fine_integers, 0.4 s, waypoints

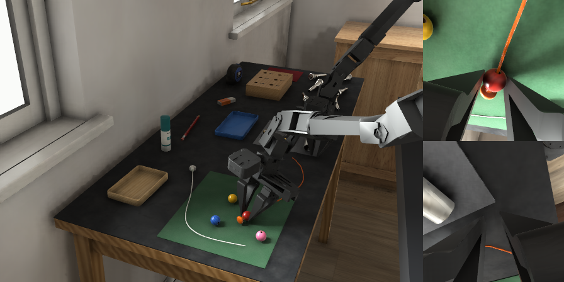R 379 -208 18, 12 33 -94, -96 29 -2, 14. L 474 109 20, 28 24 -93, -87 47 -14, 19. Camera 308 840 570, 28 -84 -46, -94 -33 2
37884,-20808,1751,-16857,22759,2810,1400,47388,10923,1961,-14515,23528,855,1888

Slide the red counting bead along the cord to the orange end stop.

37777,-21207,3695,-16797,22771,2830,5402,47408,10969,1781,-14482,23547,816,3388
